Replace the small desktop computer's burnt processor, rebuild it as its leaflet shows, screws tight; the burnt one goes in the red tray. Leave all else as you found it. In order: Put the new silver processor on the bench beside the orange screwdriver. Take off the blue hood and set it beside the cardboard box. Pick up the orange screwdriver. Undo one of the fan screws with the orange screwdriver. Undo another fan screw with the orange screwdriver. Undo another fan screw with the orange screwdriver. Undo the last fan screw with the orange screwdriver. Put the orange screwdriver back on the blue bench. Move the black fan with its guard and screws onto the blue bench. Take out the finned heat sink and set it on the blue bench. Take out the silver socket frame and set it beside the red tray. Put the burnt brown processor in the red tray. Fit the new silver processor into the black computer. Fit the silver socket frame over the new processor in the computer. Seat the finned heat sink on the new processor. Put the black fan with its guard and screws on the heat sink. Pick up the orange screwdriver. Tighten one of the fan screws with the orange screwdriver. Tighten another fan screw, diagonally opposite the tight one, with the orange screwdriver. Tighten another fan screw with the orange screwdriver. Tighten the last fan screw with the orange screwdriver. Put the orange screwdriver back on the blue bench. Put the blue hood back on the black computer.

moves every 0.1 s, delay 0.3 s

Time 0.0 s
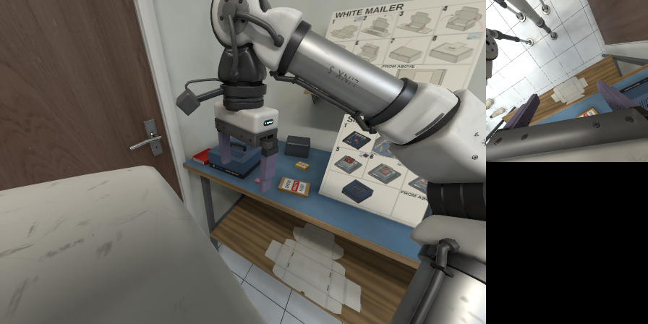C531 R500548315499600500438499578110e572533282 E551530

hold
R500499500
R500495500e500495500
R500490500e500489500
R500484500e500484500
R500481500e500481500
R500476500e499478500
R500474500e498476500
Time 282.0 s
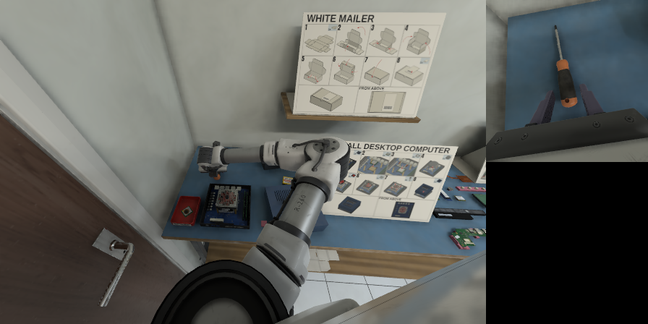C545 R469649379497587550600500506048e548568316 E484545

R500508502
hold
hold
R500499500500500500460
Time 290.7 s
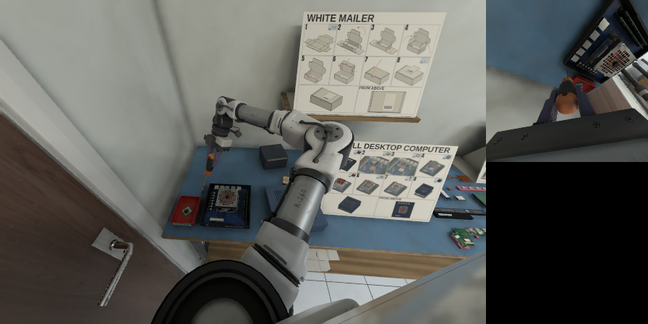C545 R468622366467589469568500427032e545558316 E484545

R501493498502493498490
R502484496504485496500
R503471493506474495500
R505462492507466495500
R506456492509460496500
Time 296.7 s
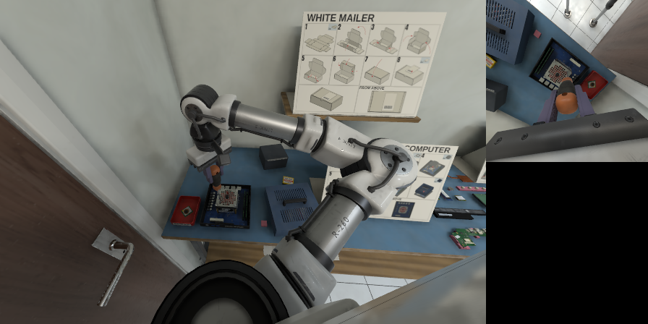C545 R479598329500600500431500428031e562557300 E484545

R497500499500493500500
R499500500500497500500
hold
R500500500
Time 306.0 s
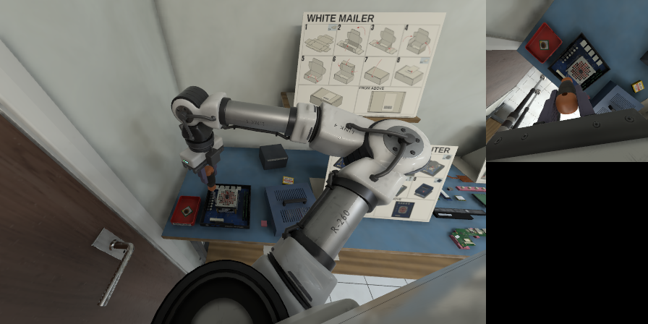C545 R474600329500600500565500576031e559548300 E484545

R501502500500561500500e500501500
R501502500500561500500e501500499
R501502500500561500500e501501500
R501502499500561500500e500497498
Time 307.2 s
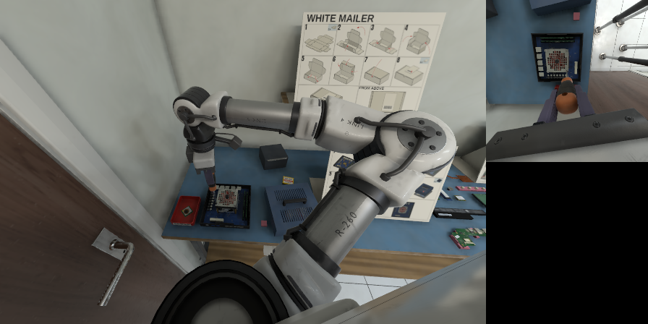C545 R475600329500600501515501401031e559542296 E484545

R500495500500497500500
R500495501499477500500e501513508
R499497501499454500500e502526515
R499500501500442500500
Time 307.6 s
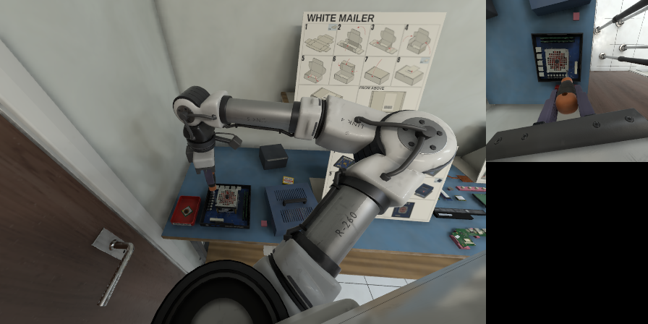C545 R475599329500600500516500401031e559541296 E484545

R499500501500440500500
R499500500500441499500
R499500500500441499500e498511507
R499500500499440500500e499502502
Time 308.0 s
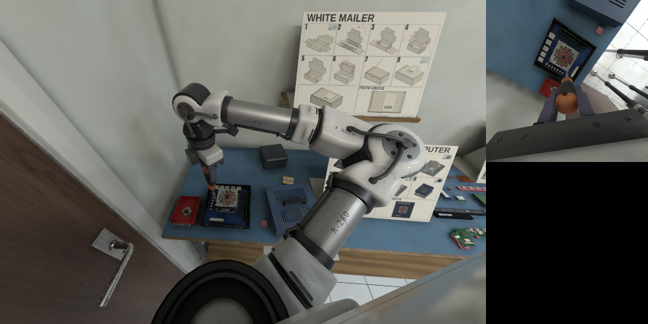C545 R475598329499600500572500431031e560550300 E484545

R499499500499440500500e500499500
R499500499500440500500e500498499
R499500499500440500500e499501501
R499500499499440500500e500498499
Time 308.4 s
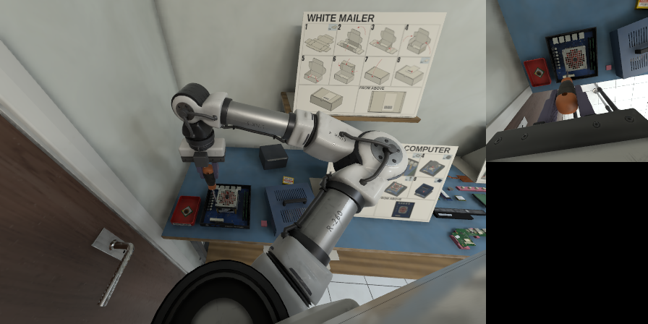C545 R475598329500600500599500510031e559556303 E484545

R499500499499440500500e500500500
R500500499500440500500e500499499
R500499499500440500500e501499499
R501500499500440500500e500501500
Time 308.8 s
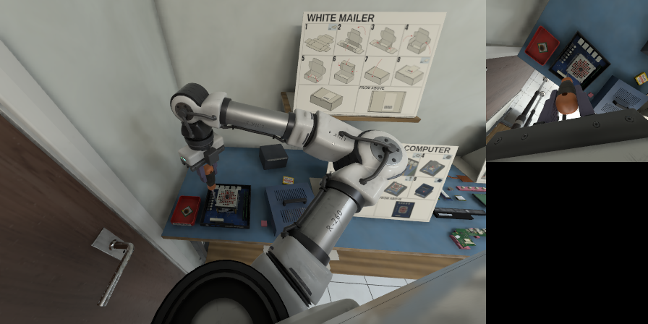C545 R474598329500600500557500582031e559555303 E484545

R500500499499440500500e501499499
R501500499499440500500e500501500
R501499499500440499500e500498499
R501500500500440500500e500499499
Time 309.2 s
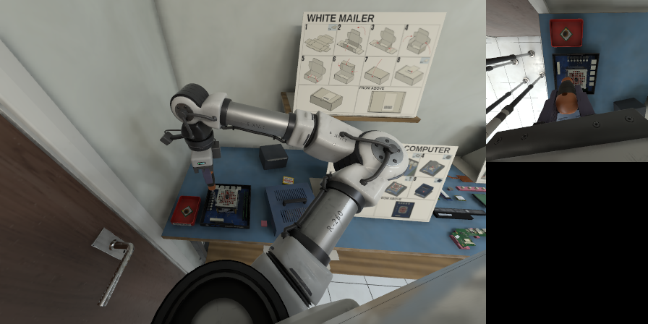C545 R474599328500600500474500597031e559555303 E484545

R501500500499440500500e500501500
R501500500499440500500e500499499
R501500500500444500500e500502500
R501503500500464499500
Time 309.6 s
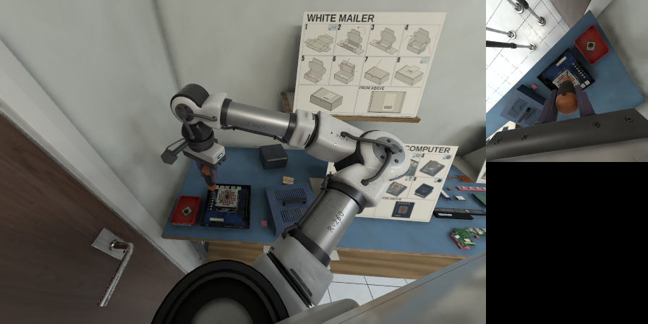C545 R474598328500600500410500543031e559555303 E484545

R500507500500490500500
R500506500500522500500
R500503499500546500500
R499502499500558500500e499480492
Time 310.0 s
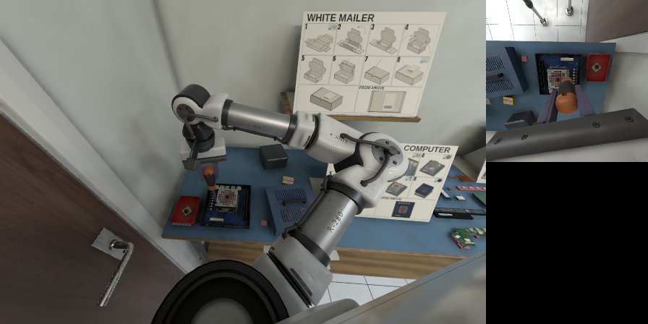C545 R475599328500600500402500480031e559556303 E484545

R499502500500560500500
R499502500500561500500e498488496
R499502500500561500500e498492497
R499502501500561500500e498499501
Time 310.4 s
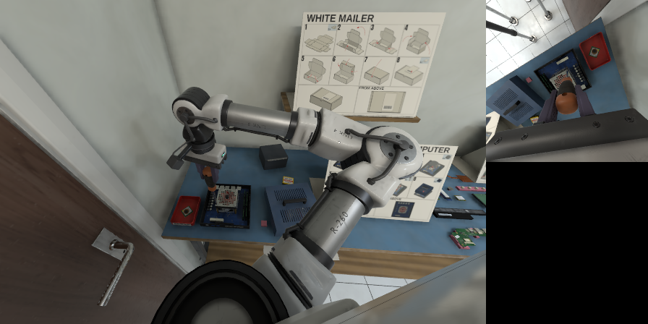C545 R474600328500600500410499543031e560551301 E484545

R499502501500561500500e499499501
R500502501500561500500e499500501
R500502501500561500500e500501501
R500502501500561500500e500498499
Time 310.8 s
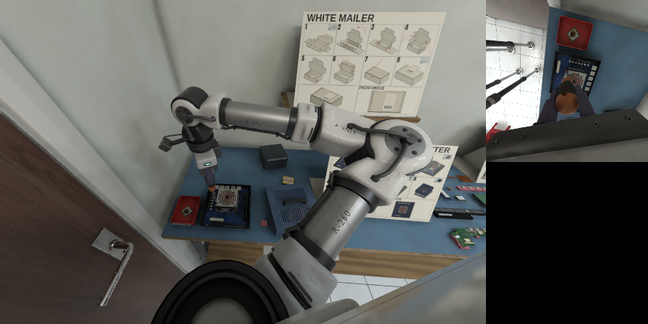C545 R474600328500600500474500597031e559547299 E484545

R500502501500561500500e500501501
R501502501500561500500e502504501
R501502501500561500500e501503501
R501502500500561500500e501503501
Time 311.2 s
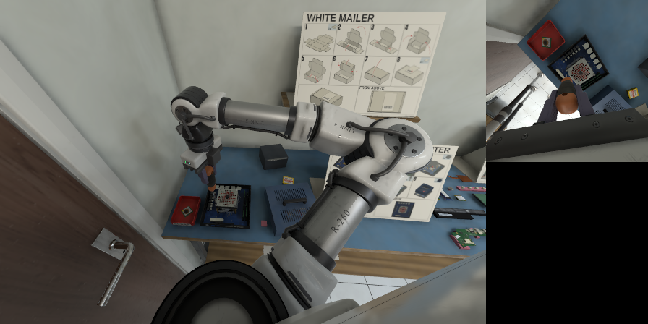C545 R474600329500600500557500582031e559547299 E484545

R501502500500561500500e501498498
R501502500500561500500e502501499
R501502500500561500500e501500499
R501502500500561500500e501501500
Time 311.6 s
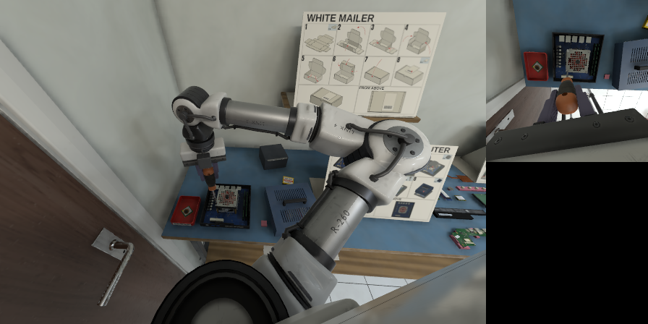C545 R474600329500600500599500510031e559548300 E484545

R501502499500561500500e500497498
R501502499500561500500e500492495
R501502499500557500500e500497498
R500502499500537500500
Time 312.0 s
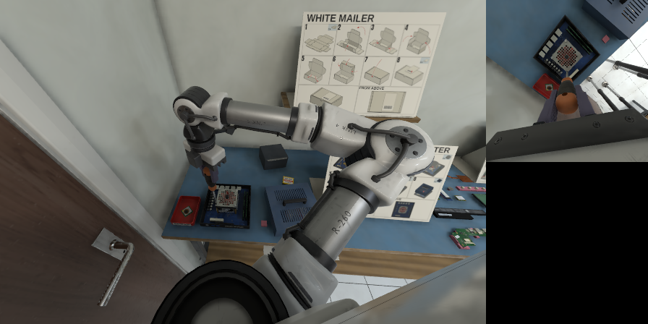C545 R475600329500600500572500431031e559547299 E484545

hold
R500502500500503500500
Re500504502
hold
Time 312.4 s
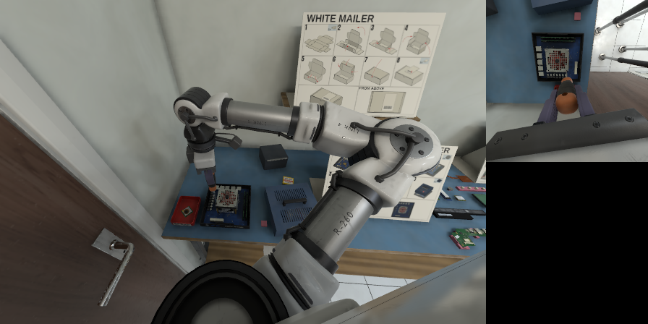C545 R475600329500600500516500401031e559546298 E484545

hold
R500498500
R500495500500497500500
R500495500500477500500
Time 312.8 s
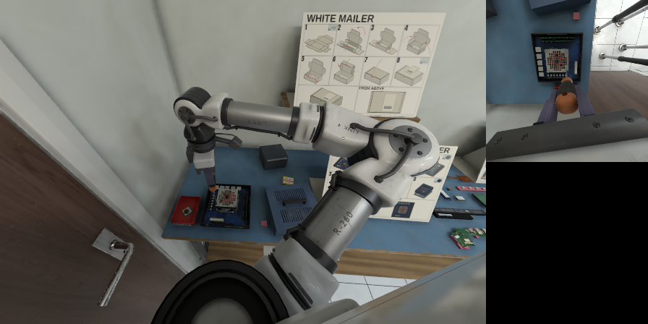C545 R475600329500600500516500401031e560546298 E484545

R499497501500454499500
R499499501499442499500e499529516
R499500501499440500500e498525513
R499500501499440500500e501511505
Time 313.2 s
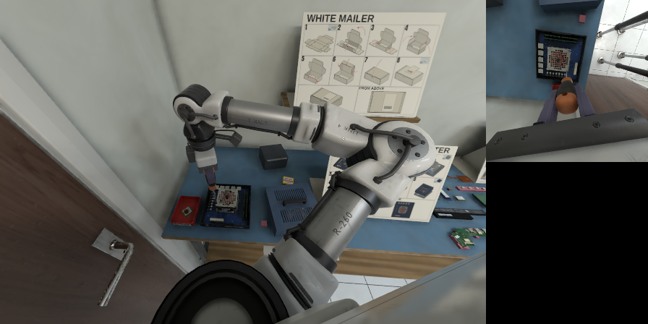C545 R475599329500600500537500407031e560547299 E484545

R499500500500441500500e500499500
R499500499500441500500e500502501
R499500500500440500500e500498499
R499500500500440500500e499500501
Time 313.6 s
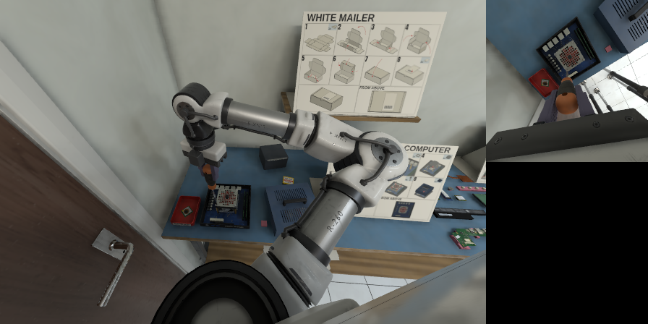C545 R475598329500600500595500468031e559556303 E484545

R499500499500440500500e500497499
R499500499499440500500e500504502
R500500499499440499500e499501501
R500500499499440500500e500500500
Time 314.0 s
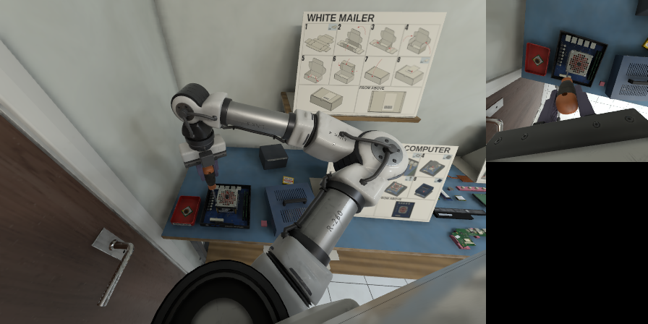C545 R474599329500600500586500551031e559556303 E484545

R500499499500440500500e500500500
R500499499500440500500e502498498
R501500499500440500500e500502500
R501500499499440500500e501498498
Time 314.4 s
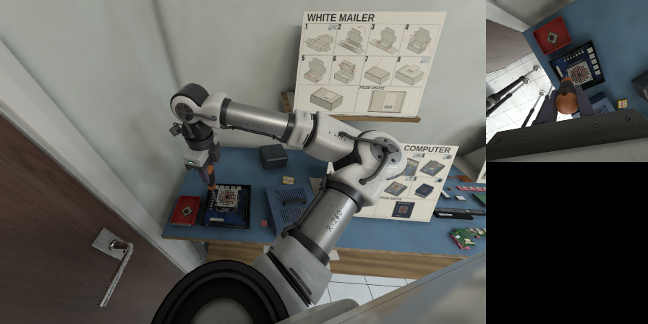C545 R474599328500600500517500599031e559556303 E484545

R501500499499440500500e499500500
R501500499500440499500e500499499
R501500500500440500500e500499499
R501500500499440500500e501502500
